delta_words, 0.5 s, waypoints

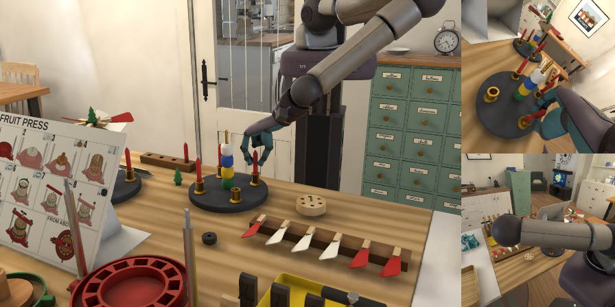R 58 445 1081, -6 100 2, -91 -7 41, 12, tips 16 35 123, 24 62 125, 6 62 125, -10 43 56, -22 41 51. Base. Camera 537, -1 36 93, 100 3 0

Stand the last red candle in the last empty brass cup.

R left 11 up 53 away 9 ccw 1 open 15t499491501i500506500m500506500r500498506l501498508
